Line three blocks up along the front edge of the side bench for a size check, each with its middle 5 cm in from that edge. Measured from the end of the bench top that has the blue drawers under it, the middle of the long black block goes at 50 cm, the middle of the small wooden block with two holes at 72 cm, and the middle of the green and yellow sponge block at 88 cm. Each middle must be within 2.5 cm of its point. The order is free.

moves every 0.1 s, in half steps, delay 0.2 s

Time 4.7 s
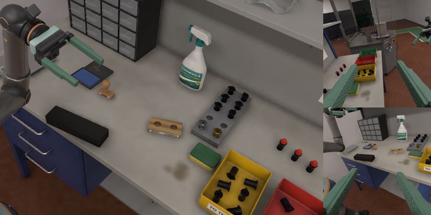C547 R511662298487528595595531503080e478698217 L475629396584521449447509416080e410687428

hold
L512510501502500502500
L528524503505498506500
L551540507505496512500
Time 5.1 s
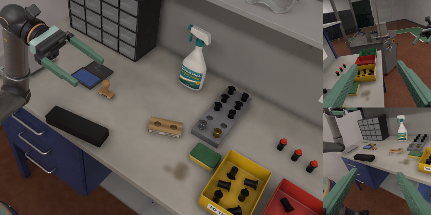C547 R511662298487528595595531503080e478698217 L475629396584521449447509416080e410687428

L567552510507496513500
L577560511509496515500
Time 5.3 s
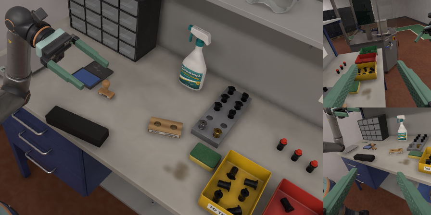C547 R511662298487528595595531503080e478698217 L479633396583525451447509415080e410687428

L581562511512494517500
L583564512512494517500
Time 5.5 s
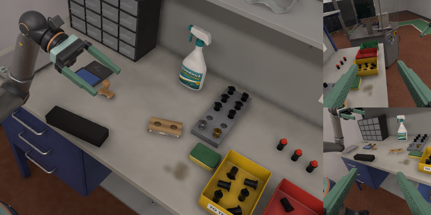C547 R511662298487528595595531503080e478698217 L488639397582531452448508415080e409686429

L583564510511494515500
L581562511511494515500
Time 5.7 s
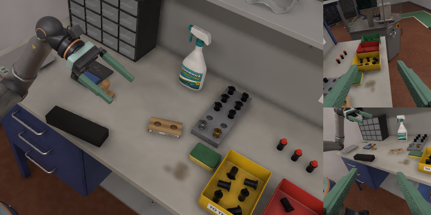C547 R511662298487528595595531503080e478698217 L497646399581539456449509414080e408683430

L582564513512494517500e526450516
L580564513509494515500e551478503
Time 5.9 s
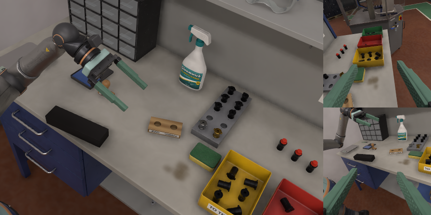C547 R511662298487528595595531503080e478698217 L506653400579545459450509414080e408678432

L582566513509494515500e572506491
L581568511511494515500e583522480
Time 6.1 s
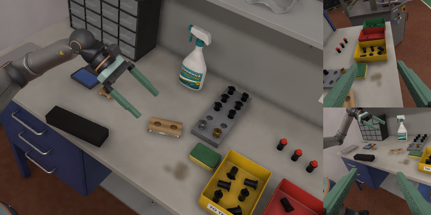C547 R511662297487528595595531503080e478698217 L514660401577552463451509413080e410672434

L579570511512494517500
L575570511512494517500
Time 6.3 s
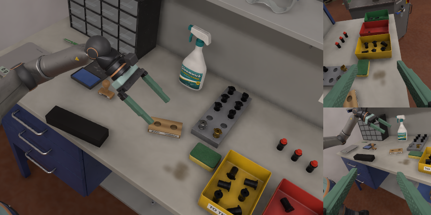C547 R511662298487528595595531503080e478698217 L523668403574558466452509413080e418673433

L577572511512494517500
L575572509511494515500
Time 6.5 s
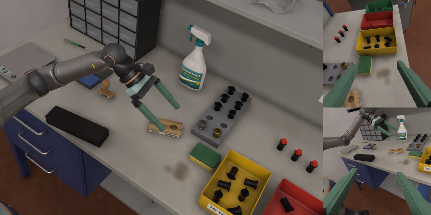C547 R511662298487528595595531503080e478698217 L529674404572563469453510412080e427675431

L571574509511494515500
L571578511514494517500
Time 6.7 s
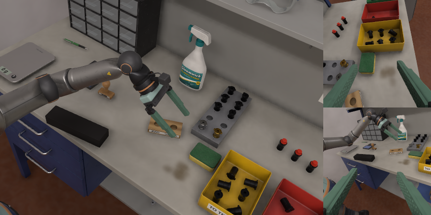C547 R511662298487528595595531503080e478698217 L537682405568569473454510412080e436677427

L571578511514494517500
L569578510511494515500
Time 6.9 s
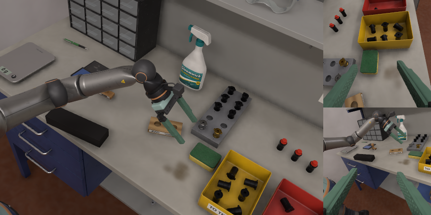C547 R511662298487528595595531503080e478698217 L547692407563575478455511411080e443677423

L563576508509494515500
L551564507509496513500
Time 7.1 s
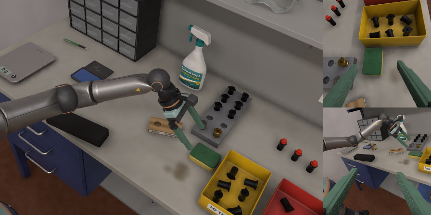C547 R511662298487528595595531503080e478698217 L554701408558580483456512411080e451677418

L539546504509496509500
L524528504
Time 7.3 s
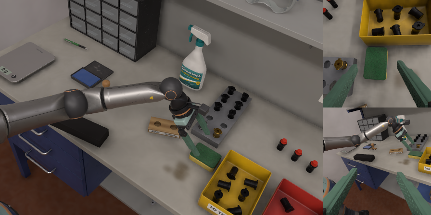C547 R511662298487528595595531503080e478698217 L561709409553584486457512411080e458676412

hold
L502502502
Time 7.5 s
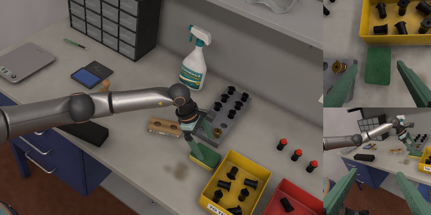C547 R511662298487528595595531503080e478698217 L564714410550586489457513411080e463674407

L502500500500500500500
hold
